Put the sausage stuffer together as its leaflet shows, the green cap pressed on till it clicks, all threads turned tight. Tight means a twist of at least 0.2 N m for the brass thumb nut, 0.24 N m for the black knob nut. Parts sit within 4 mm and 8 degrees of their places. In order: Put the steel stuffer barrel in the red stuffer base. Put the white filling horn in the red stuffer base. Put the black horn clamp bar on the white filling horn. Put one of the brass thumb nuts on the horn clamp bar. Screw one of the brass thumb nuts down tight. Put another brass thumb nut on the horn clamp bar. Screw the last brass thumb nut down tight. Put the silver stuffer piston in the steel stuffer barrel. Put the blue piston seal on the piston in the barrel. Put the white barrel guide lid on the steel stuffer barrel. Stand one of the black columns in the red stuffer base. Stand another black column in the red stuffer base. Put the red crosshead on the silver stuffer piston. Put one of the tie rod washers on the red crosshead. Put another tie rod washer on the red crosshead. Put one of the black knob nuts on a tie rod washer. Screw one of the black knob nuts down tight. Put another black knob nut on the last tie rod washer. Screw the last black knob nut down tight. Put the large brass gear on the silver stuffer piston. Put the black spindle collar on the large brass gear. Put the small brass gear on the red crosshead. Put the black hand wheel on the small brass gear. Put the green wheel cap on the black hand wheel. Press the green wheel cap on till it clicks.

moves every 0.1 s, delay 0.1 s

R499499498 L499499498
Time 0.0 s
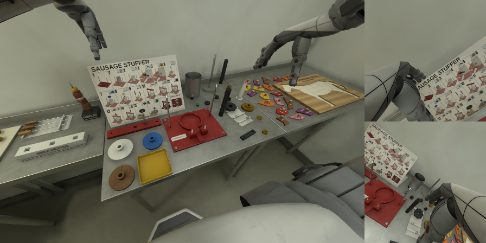C547 R570544343500600500465500594104t509490633i525612635m507613635r489613631e643543292 L430536370500600500535500406103t509510633i525388635m506387635r489387631e379520287 E480547

R499497498 L499497498
R500492498e500492500 L500492498e501493501
R500484498e500485500 L500485498e501486501
R499478498e500479500 L500478498e502481502
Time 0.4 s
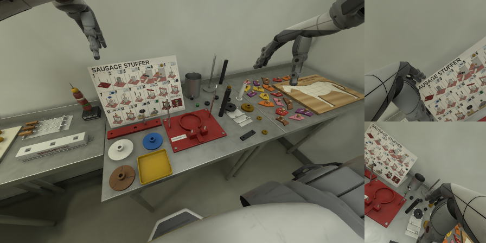C547 R570543343500600500465500594104t509490633i525612635m507613635r489613631e643543292 L430535369500600500535500406103t509510633i525388635m506387635r489387631e380520287 E480547

R499473498e499474501 L499473498e503478502
R499475499e499476501 L499475499e502478502
R499477499e500477500 L499477499e501479501
R499479499e500478500 L499479499e501480501
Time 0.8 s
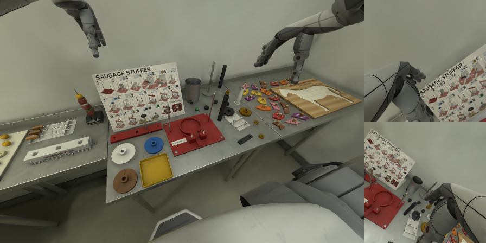C547 R570542343500600500465500594104t509490633i525612635m507613635r489613631e643542292 L430534370500600500535500406103t509510633i525388635m506387635r489387631e380519288 E480547

R500478498e500478500 L499479498e501480501
R500479498e500479500 L499479498e500481501
R499478498e500478500 L499478498e501480501
R499479498e500479500 L500480498e501481501
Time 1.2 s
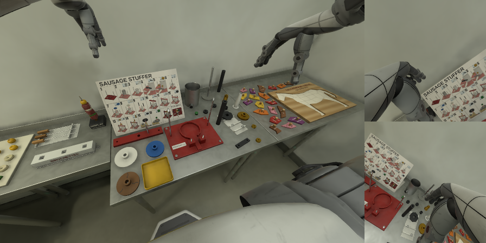C547 R570542343500600500465500594104t509490633i525612635m507613635r489613631e643543292 L430534370500600500535500406103t509510633i525388635m506387635r489387631e380520287 E480547

R499479498e500479500 L499480498e501482501
R499480498e500480500 L499480498e501482501
R499481498e500481500 L499481498e501482501
R500486498e501485500 L499486498e500485501
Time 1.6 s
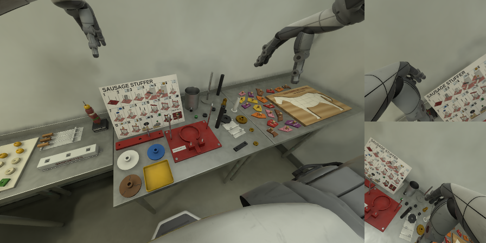C547 R570542343500600500465500594104t509490633i525612635m507613635r489613631e643542292 L430534369500600500535500406103t509510633i525388635m506387635r489387631e380519287 E480547

R500492499e501491500 L499493499e499492502
hold
L500499498
R499499498
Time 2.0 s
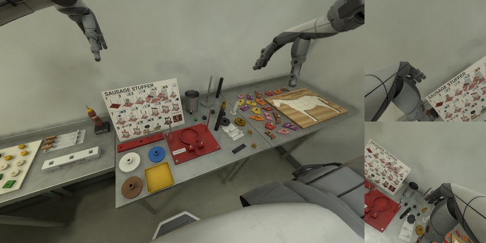C547 R570544343500600500465500594104t509490633i525612635m507613635r489613631e643544292 L430536370500600500535500406103t509510633i525388635m506387635r489387631e379521287 E480547

hold
hold
L499499498 B497495500
B490486500
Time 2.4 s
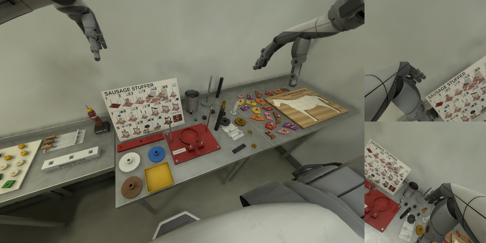C547 R571544343500600500465500594104t509490633i525612635m507613635r489613631e644544292 L430536369500600500535500406103t509510633i525388635m506387635r489387631e380521287 E480547

B481475500
B473465500
B468457500
B465453499
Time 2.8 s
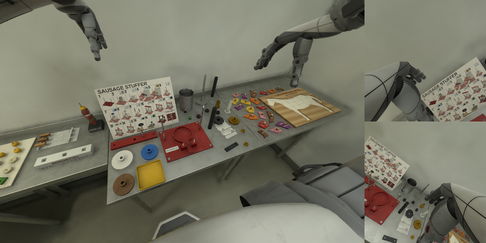C547 R571544342500600500465500594104t509490633i525612635m507613635r489613631e644544291 L430536369500600500535500406103t509510633i525388635m506387635r489387631e380520287 E480547

B464451499
B464453500
R496499500 B467457500
B473464500
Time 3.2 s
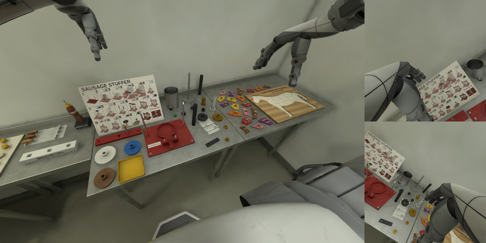C547 R570544343500600500465500594104t509490633i525612635m507613635r489613631e642544292 L429536370500600500535500406103t509510633i525388635m506387635r489387631e378521287 E480547

B480473500
B489485500
hold
hold
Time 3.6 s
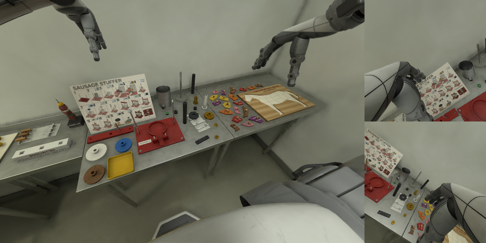C547 R569544343500600500465500594104t509490633i525612635m507613635r489613631e641543293 L429536370500600500535500406103t509510633i525388635m506387635r489387631e377521288 E480547

hold
hold
hold
hold
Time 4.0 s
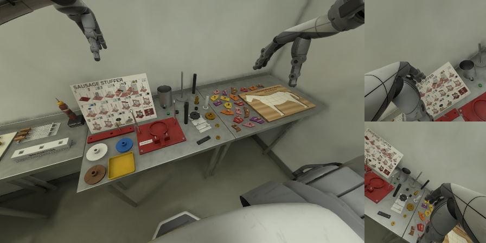C547 R571544343500600500465500594104t509490633i525612635m507613635r489613631e644544292 L430536369500600500535500406103t509510633i525388635m506387635r489387631e380521287 E480547

hold
hold
hold
hold
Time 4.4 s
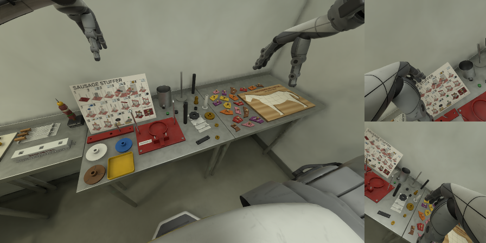C547 R570544343500600500465500594104t509490633i525612635m507613635r489613631e643544292 L430536370500600500535500406103t509510633i525388635m506387635r489387631e379521287 E480547

E501500
E516499
E540498
E563496
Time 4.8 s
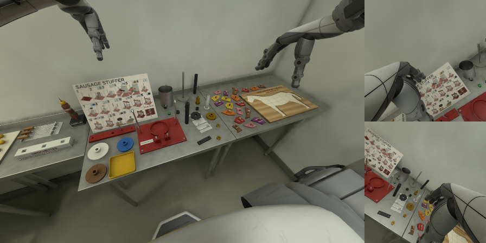C547 R577544339500600500470500596104t509490633i525612635m507613635r489613631e646544283 L438536373500600500530500404103t509510633i525388635m506387635r489387631e383521294 E483547

E567496
E550497
hold
hold
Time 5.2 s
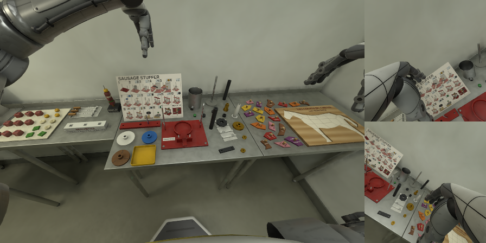C546 R599544318500600500493500600104t509490633i525612635m507613635r489613631e655544248 L472536384500600500507500400103t509510633i525388635m506387635r489387631e401521319 E496546

hold
hold
hold
hold
L499486498
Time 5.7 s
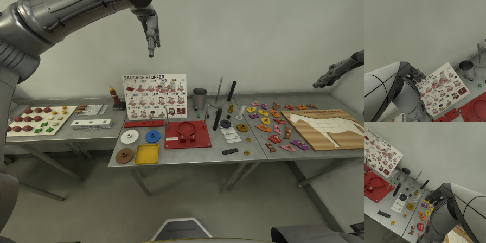C546 R600544317500600500495500600104t509490633i525612635m507613635r489613631e655544246 L474536384500600500506500400103t509510633i525388635m506387635r489387631e402521321 E497546

L496476497
L482485490501502500500
L465505483503503500500
L455520480503504499500
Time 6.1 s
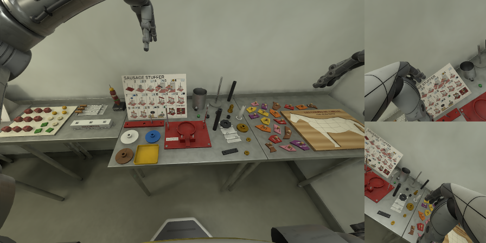C546 R600545317499600500495500600104t509490633i525612635m507613635r489613631e654544246 L467532381500600502503502400103t509510633i525388635m506387635r489387631e394520317 E497546

L453527480503504499500
L454530480502504500500
L456531480502505500500e455520465
L458530480502505500500
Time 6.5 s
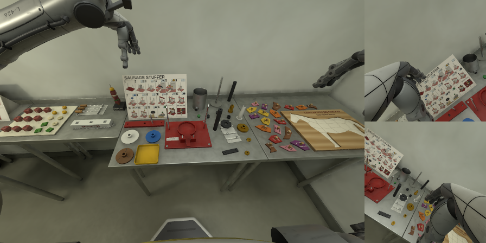C546 R601544317500600500495500600104t509490633i525612635m507613635r489613631e655545246 L449545373501600506496506400103t509510633i525388635m506387635r489387631e375530304 E497546

L457530479502504499500
L456530479502504499500
L455531480502504500500
L455530480502504500500
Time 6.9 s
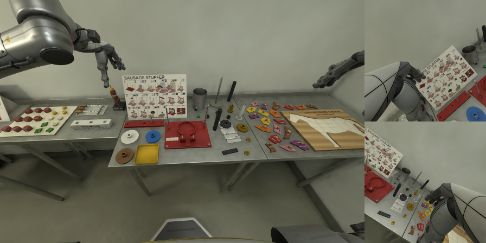C546 R601544317500600500495500600104t509490633i525612635m507613635r489613631e655545246 L431558365501599510490511401103t509510633i525388635m506387635r489387631e358537283 E497546

L456530480502504499500
L457530480503504499500
L458529480503504500500
L460528481502504500500
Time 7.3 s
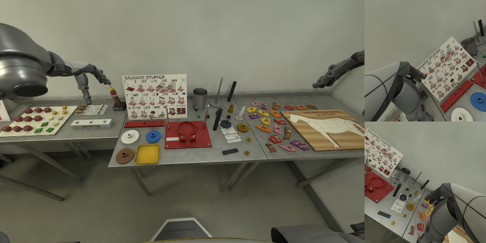C546 R601544317500600500495500600104t509490633i525612635m507613635r489613631e655545246 L412571357503599515484515402103t509510633i525388635m506387635r489387631e349535258 E497546

L464525483502503500500
L472519487502502500500
L480513491501502499500
L489507495
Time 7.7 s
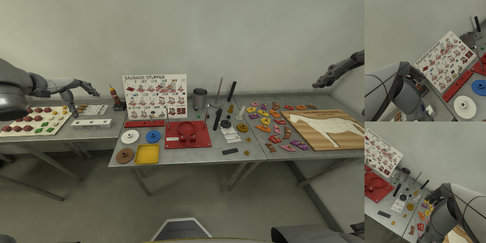C546 R601544317500600500495500600104t509490633i525612635m507613635r489613631e655544247 L400580352504598517480518404103t509510633i525388635m506387635r489387631e348527243 E497546

L496502497500500500500
hold
hold
hold
hold
